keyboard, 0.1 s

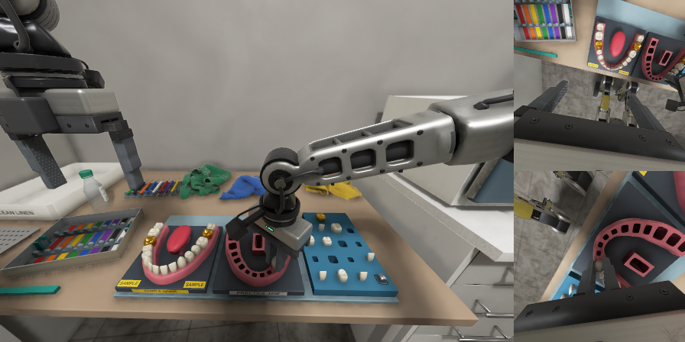R 38 324 241, 0 100 0, -72 0 69, 14. L -241 121 223, 0 100 0, 100 0 -1, 110. Base. Camera 394, 0 43 90, 100 0 0

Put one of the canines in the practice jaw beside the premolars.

R> f5 x14
